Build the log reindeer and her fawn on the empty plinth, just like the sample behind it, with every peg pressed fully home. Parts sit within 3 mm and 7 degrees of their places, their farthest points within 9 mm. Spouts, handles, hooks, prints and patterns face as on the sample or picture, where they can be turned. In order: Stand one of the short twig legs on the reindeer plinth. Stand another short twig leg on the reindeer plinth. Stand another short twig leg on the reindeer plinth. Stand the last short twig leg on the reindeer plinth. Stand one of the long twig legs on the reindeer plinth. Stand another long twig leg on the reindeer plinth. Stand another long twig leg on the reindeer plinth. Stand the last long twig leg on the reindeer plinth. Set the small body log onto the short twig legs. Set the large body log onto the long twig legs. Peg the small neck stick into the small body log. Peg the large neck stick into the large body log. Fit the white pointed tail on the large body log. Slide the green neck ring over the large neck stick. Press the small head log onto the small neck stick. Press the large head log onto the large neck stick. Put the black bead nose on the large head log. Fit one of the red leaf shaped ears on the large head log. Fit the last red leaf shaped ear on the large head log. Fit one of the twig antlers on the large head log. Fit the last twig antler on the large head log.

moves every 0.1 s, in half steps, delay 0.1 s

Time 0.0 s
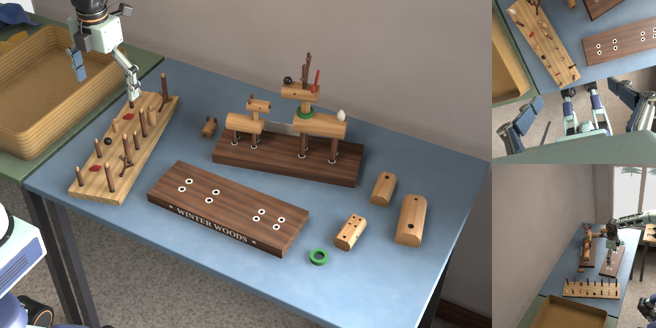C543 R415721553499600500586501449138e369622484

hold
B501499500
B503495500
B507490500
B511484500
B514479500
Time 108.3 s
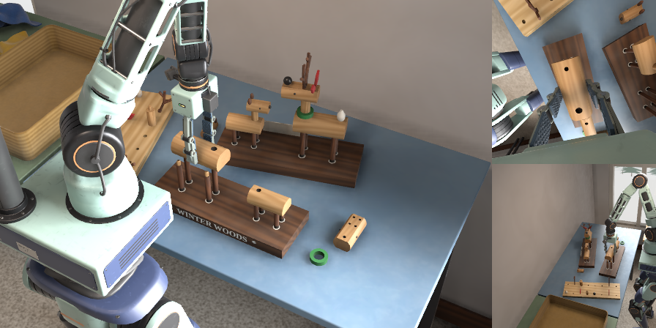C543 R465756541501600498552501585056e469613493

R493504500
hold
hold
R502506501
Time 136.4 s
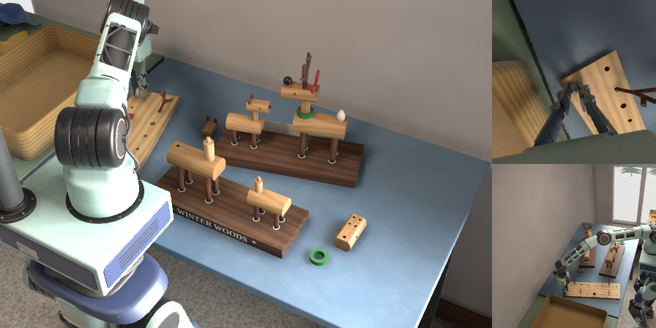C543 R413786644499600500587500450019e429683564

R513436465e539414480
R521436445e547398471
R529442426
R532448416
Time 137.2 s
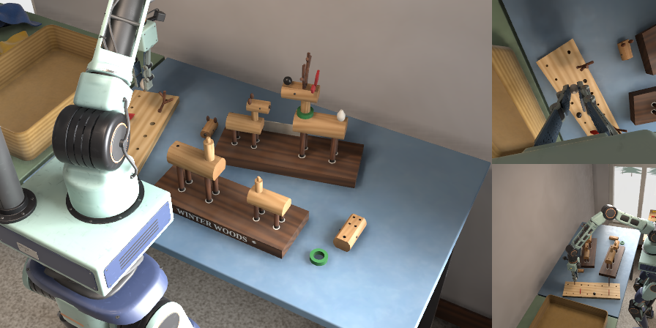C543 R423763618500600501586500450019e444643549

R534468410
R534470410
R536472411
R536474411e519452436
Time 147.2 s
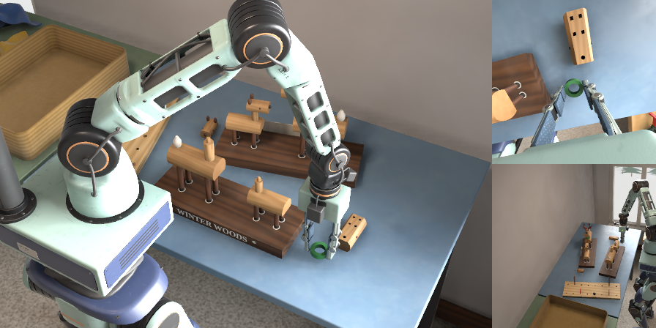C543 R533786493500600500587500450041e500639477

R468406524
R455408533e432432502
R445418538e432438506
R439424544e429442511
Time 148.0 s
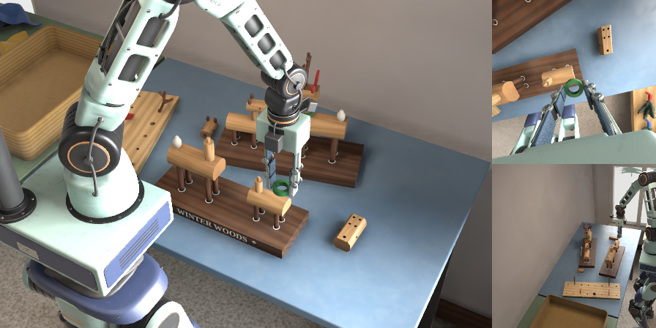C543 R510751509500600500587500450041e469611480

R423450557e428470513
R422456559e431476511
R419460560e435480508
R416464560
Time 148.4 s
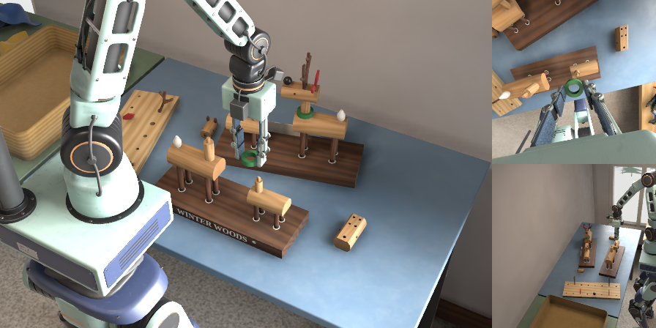C543 R492740521500600499587500451041e453604482

R418472561
R421482561
R435498549
R457510534
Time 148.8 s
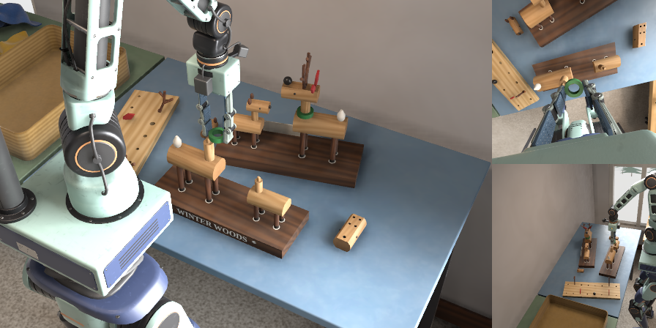C543 R475735534500600499587499451041e441602484

R479510518
R494504506
hold
hold
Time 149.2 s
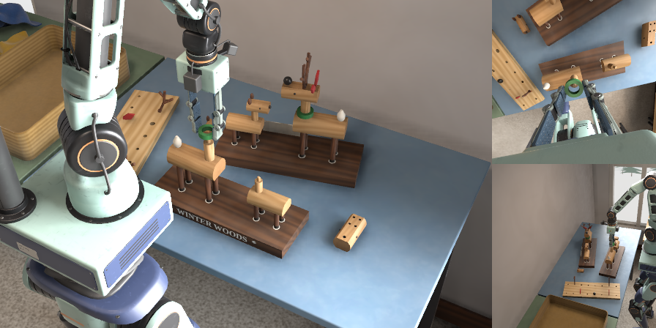C543 R471736537499600500587500451041e442602486

R503508499496500502500
R503516499493500503500
R502520501
R500520500
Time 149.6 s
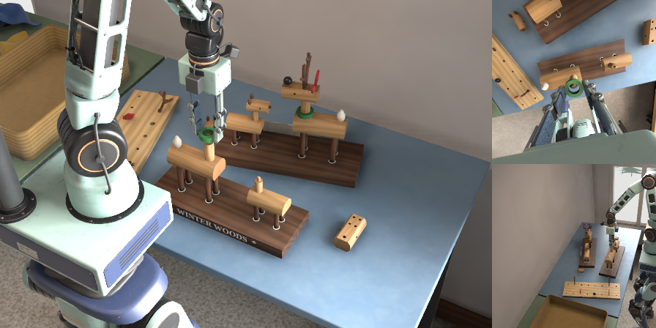C543 R471738537498600497587500450041e445603487

R498518499
R500514500
R502510501
R500508500
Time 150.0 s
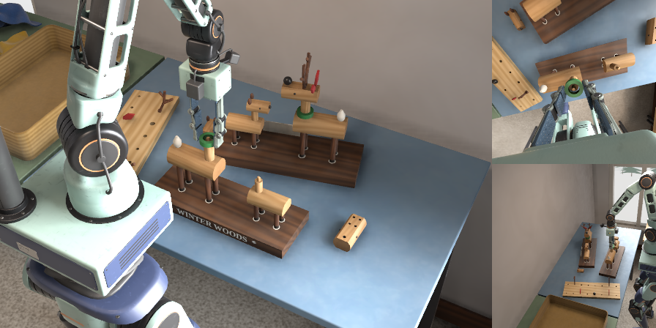C543 R471742537498600497587500451041e448604489

R500506500
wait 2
R500500500
R500502500
R500510500
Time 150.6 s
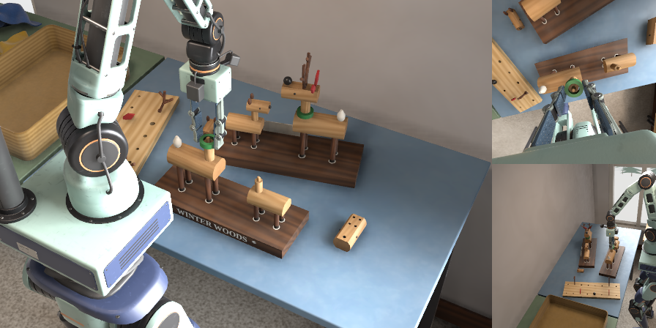C543 R471743537498600497587500450041e449604490

R500520500
R500530500
R498536499
R498534499
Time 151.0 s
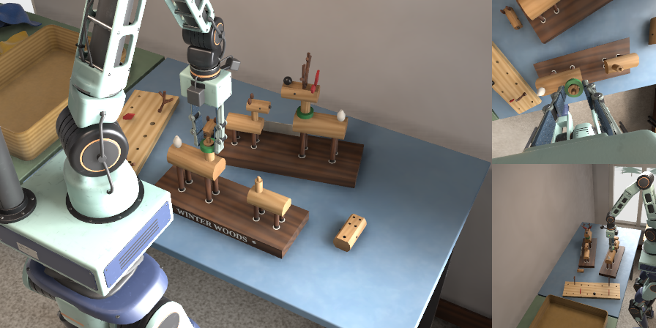C543 R471747537498600497587500450041e453606492

R499526502e525514513
R500520500
R500516500
R498510499
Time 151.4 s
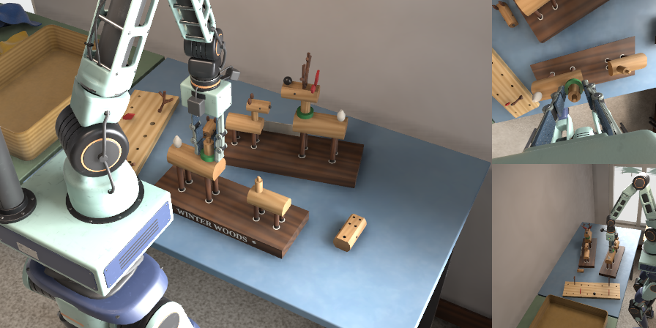C543 R471753537498600497587500450041e458609496

hold
hold
hold
R502500501500500500521
hold
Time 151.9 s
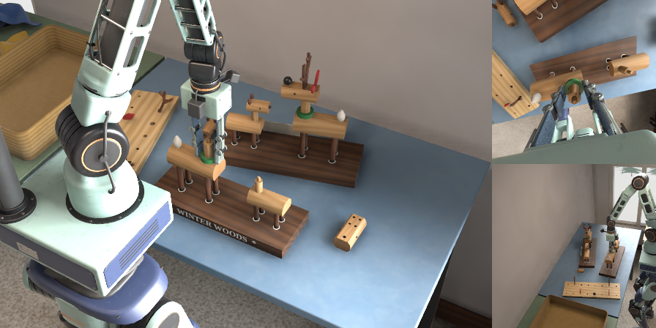C543 R471754537498600497587500450041e459609496

hold
hold
hold
hold
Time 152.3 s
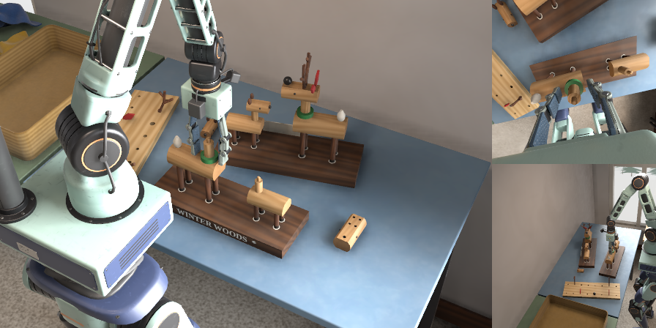C543 R471754537498600497587500450062e459609497

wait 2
R501480503
R504460512500500500490
R513458539500498500500
R520472570500496500500
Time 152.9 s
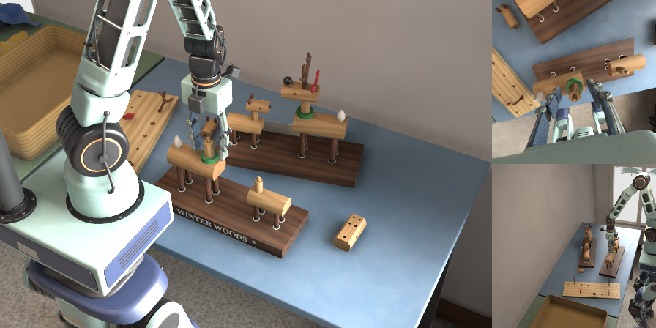C543 R472750538498600497587500450062e456607494

R523490591500494500500
R520502603500494500500
R513512606501494498500
R507518604503494499500
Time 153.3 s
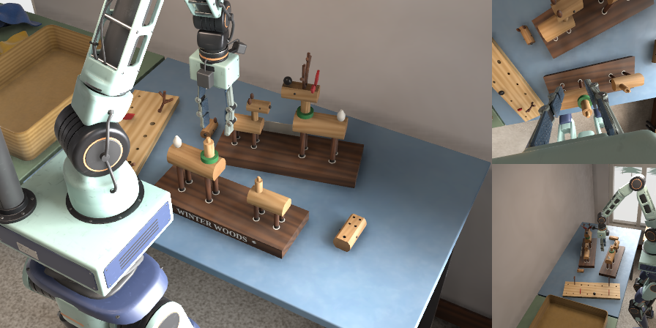C543 R476747556498600497589500454052e461612502

R500524604503492499500
R495530601503492499500e523552567
R488534600504492498500e516554567
R481534597504494498500e509554568
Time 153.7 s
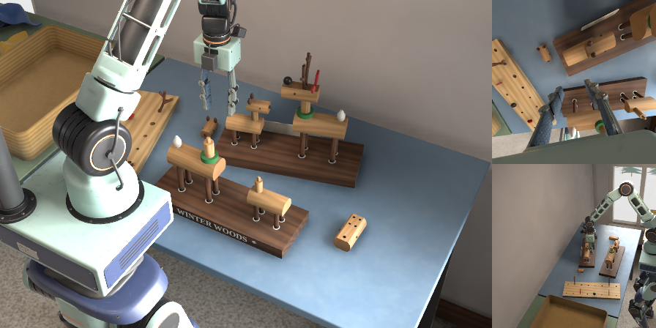C543 R476752579498600497591500459052e467623517

R474540595504494498500
R471546593503494499500
R471550579503494499500
R474554562504494498500
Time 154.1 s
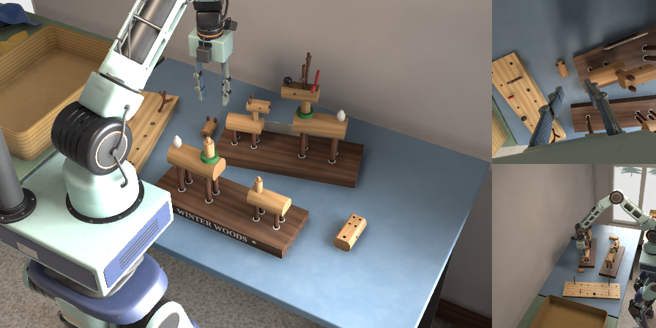C543 R470760599499600498593500463052e468636533

R483564534
R494574513503498499500
R499568502
R500554500
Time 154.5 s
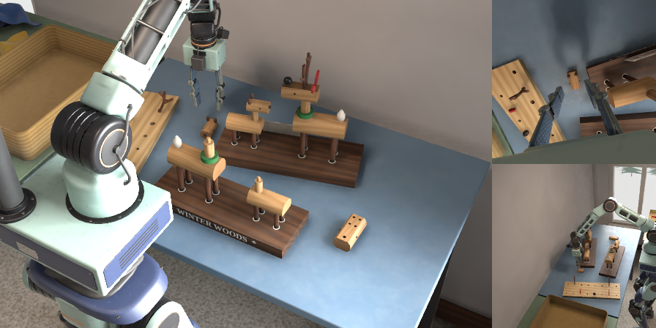C543 R467774608500600498594500466052e466648543

R501530498
hold
hold
R500498500500498500500
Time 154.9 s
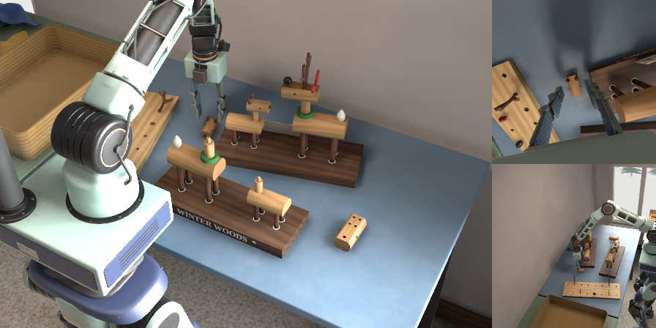C543 R467782608500600499594500466052e467652545

hold
hold
R498516499
R499530502
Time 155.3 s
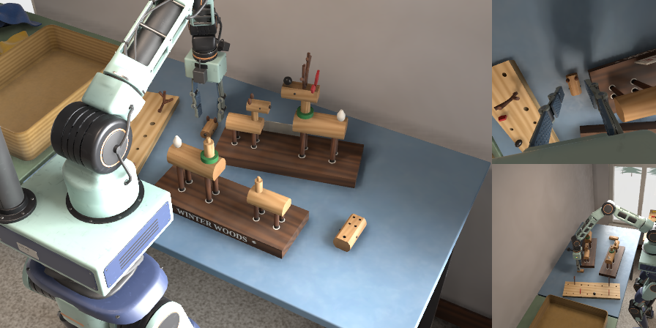C543 R467782608500600499594500467052e467652545

R499540502
R500542500
R501536498
R500524500
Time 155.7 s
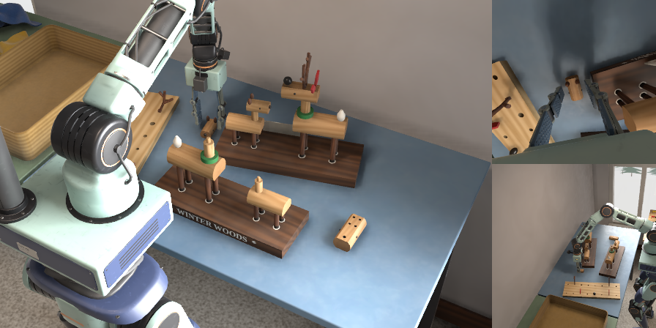C543 R467789608500600499594500467052e467657547

R500512500
hold
hold
R500500500500500500460
R500500500500500500460
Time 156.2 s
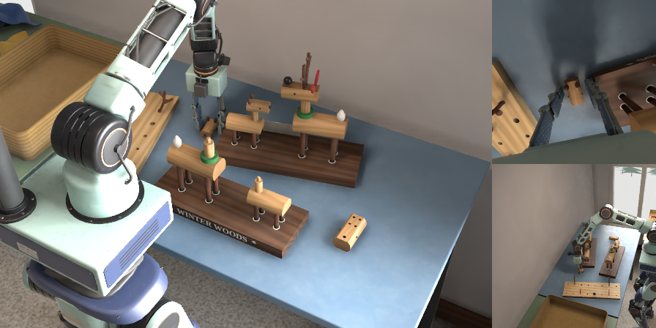C543 R467793608500600499594500467052e467660548

R500500500500500500460
R500500500500500500460
R500500500500500500467
hold
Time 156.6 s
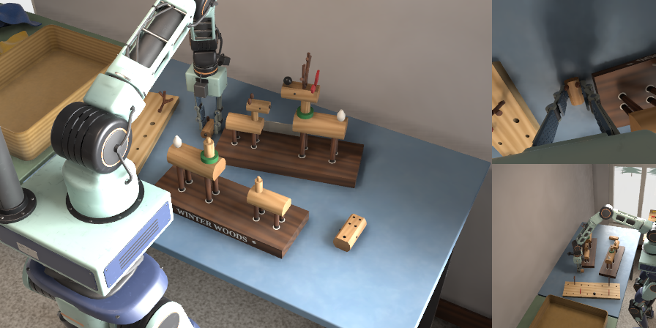C543 R467793608500600499594500467031e467660548

hold
hold
R500476500500508500500
R501452498500516500500
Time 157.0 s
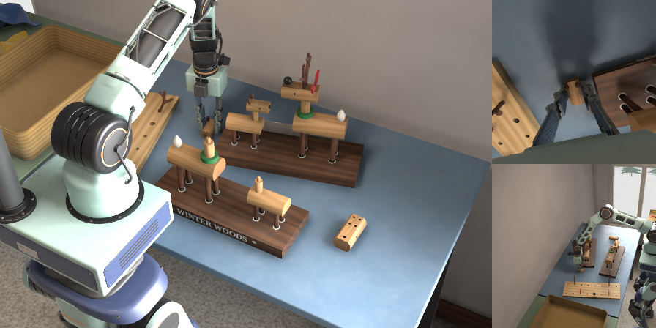C543 R467793608500600499594500467030e467660548

R503428492500524500500e500448474
R504418486500530500500
R509412479500534500500
R510414473499536502500
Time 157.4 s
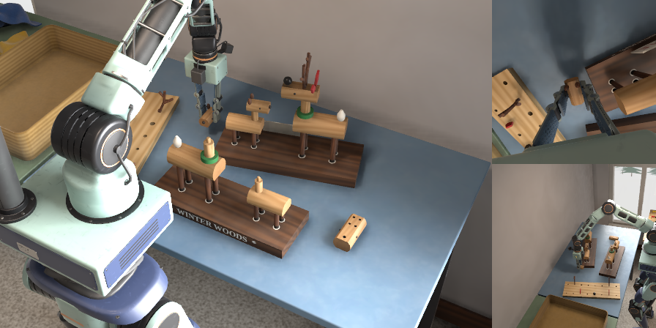C543 R467779607500600500588500452030e466649543

R513420465499536502500
R516424456499534502500
R517430447498534499500
R521434442498536499500
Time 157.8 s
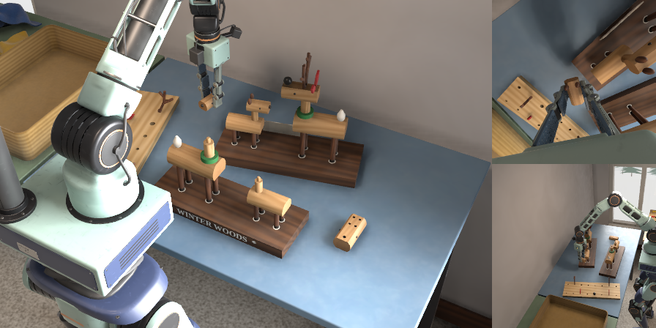C543 R470761599499600500571501430030e464633533

R523440439497536501500
R524444432499536502500
R526452426499536502500
R527460425498534499500
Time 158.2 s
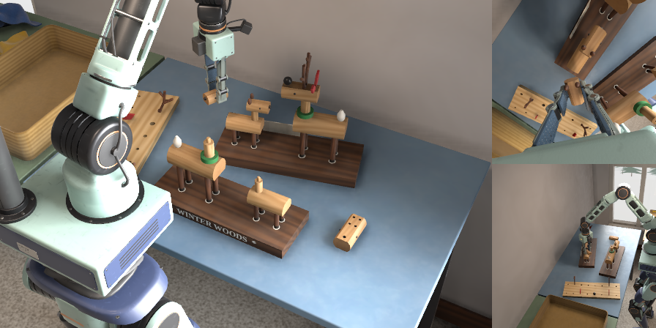C543 R475747585500600500550500413030e460621520

R529466421498534499500
R527470420499534502500
R530476417499536502500
R530480417497536501500
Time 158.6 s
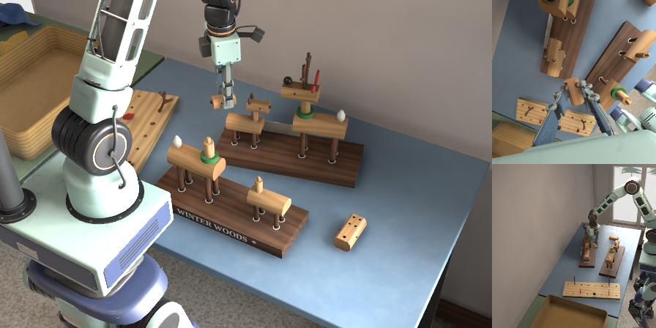C543 R481739568500600501525501403030e455612508

R531486415498536499500
R531492415498536499500
R531500415500534500500
R530506417499534502500
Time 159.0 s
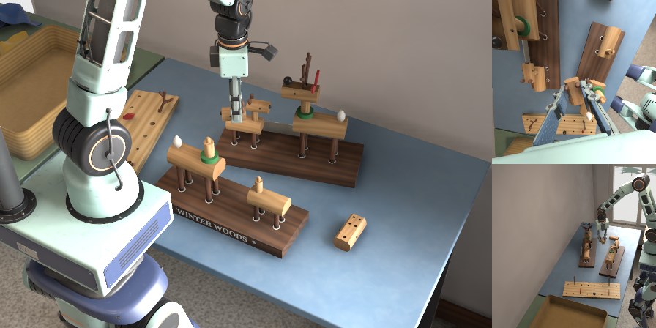C543 R488736550500600501497501400030e451607497

R530514417497536501500
R529524419498536499500
R525538424500534500500
R522548433500534500500e534508496
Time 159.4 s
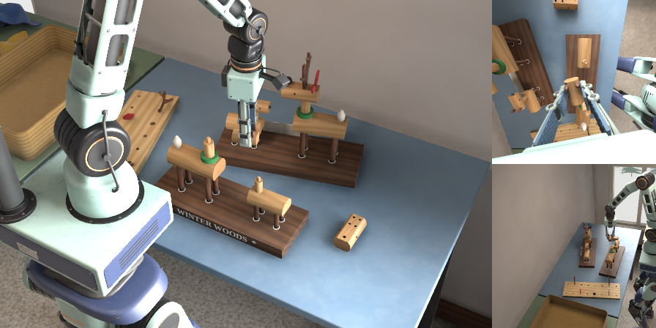C543 R494739532500600501471501404030e451605492

R515552455498528499500e540514504
R509546479498520499500e532516513
R502526494498512499500
R501508498
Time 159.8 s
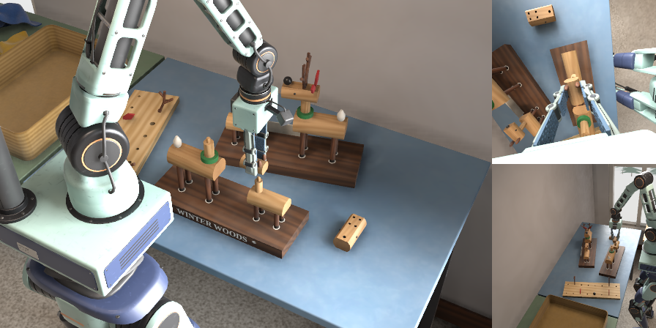C543 R498750522499600500451500413030e458608493

hold
hold
R500506500
R500512500502500501500
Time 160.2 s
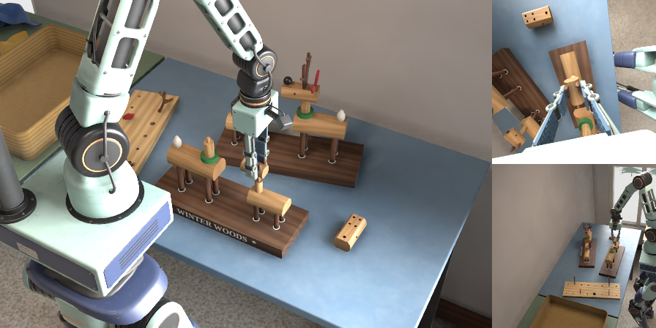C543 R498751521500600500450500414030e459608493

R500514500
R500512500
R500510500
R500508500
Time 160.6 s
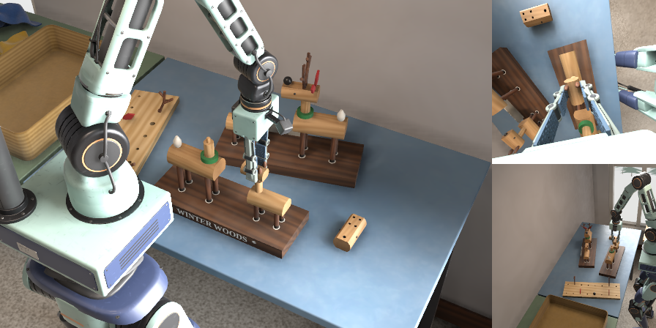C543 R498754521499600501450500414030e461610494

hold
R500502500
hold
hold
R500506500
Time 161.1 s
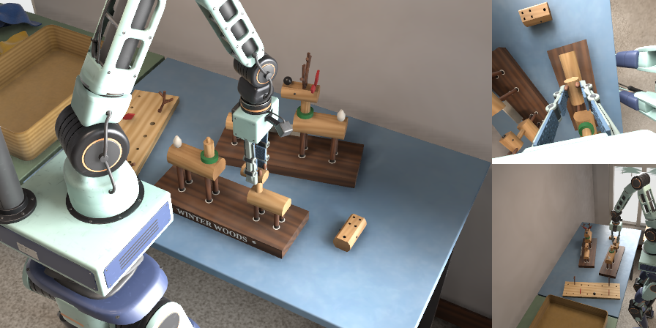C543 R498755521500600501450500414030e462610495

R500512500
R500514500
R499514502
R499518502
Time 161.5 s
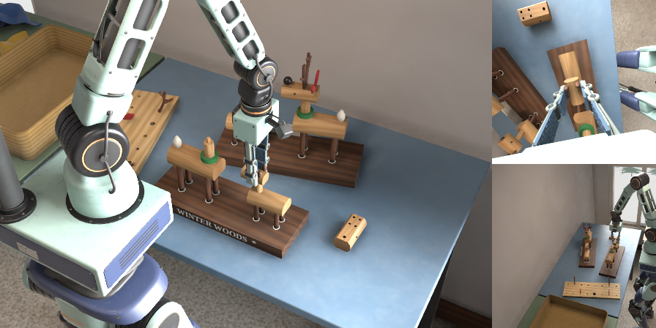C543 R498757521500600501450500414030e463611496

R500520500
R500522500
hold
hold
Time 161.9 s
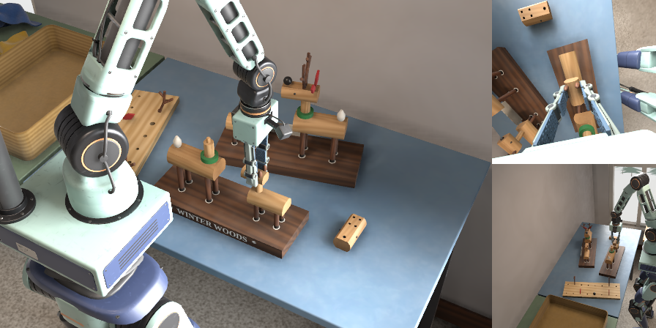C543 R498757522500600501450501414031e464611496

hold
R498508499
R498502499499500502522
R498500499
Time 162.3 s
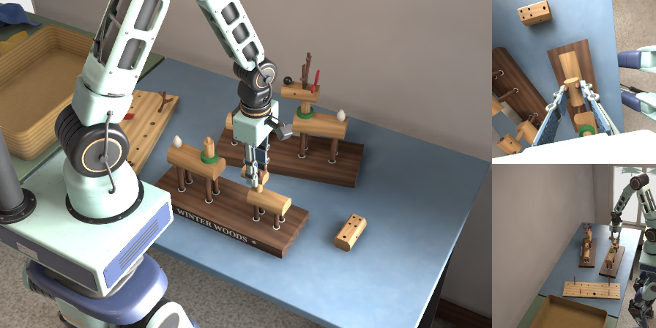C543 R498757522500600501450501414030e464611496

R500500500500500500500
hold
hold
hold
R496484502
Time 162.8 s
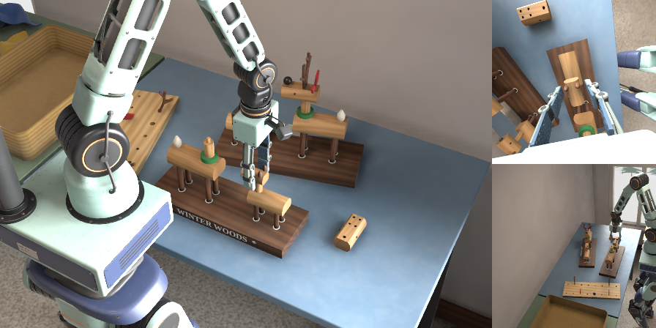C543 R498757521500600501450501414052e464611496

R494468506
R495462504
R496468502499500502500
R499480502
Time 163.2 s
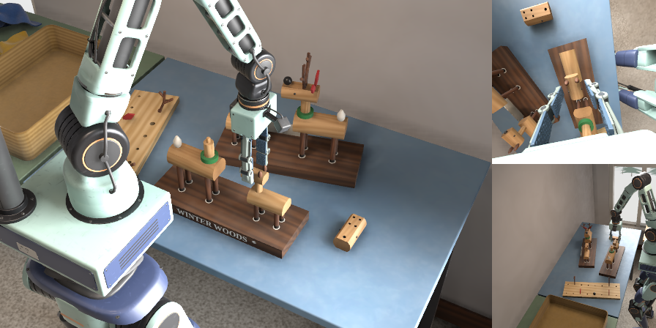C543 R497752522500600501450501414052e459609494

R500494500
hold
R500502500500500500460
R500500500500500500460
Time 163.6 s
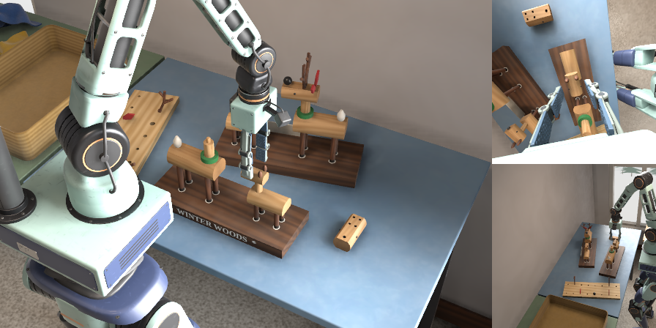C543 R497749522499600501450500414052e457608493

R500500500500500500460
R500500500500500500460
R500500500500500500466
hold
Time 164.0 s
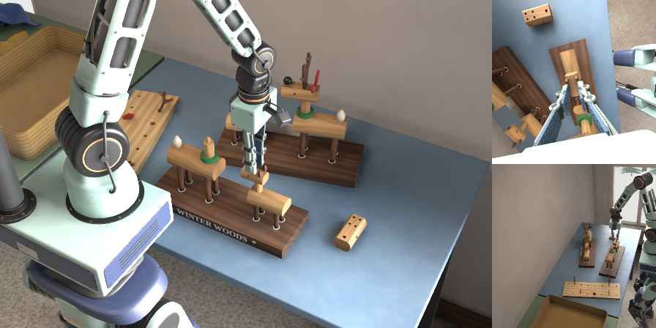C543 R497749522499600500450500414013e457608493

hold
hold
R500502500
R500512500
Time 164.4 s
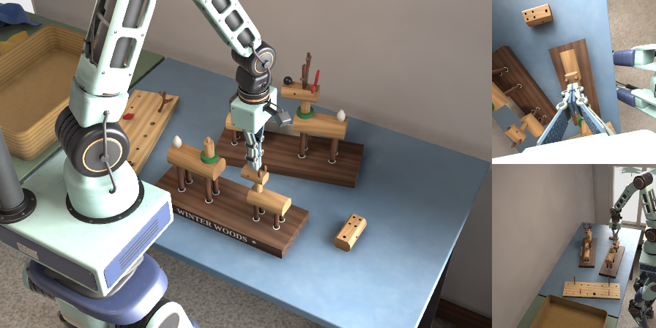C543 R497749522499600500450500414000e457608493

R500522500
R500524500
R500520500
R500526500
